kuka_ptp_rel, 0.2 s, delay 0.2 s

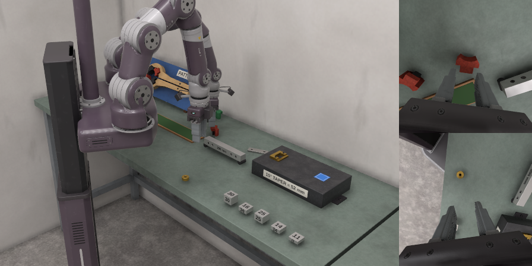R joints -31 17 31 120 -1 13 70, 301 -42 192, 0 0 -100, 61 79 0, 38. L joints 21 51 30 81 0 19 153, 439 333 64, -1 -1 -100, -10 -99 1, 38. Torso joints 868. Base. Camera -35 -1544 961, 20 88 -44, 98 -22 0

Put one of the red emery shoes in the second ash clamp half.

L: PTP_REL {A1 0.04, A2 1.85, A3 0.04, A4 -1.33, A5 0.00, A6 -0.57, A7 -0.05}
L: GRIP(42.0)
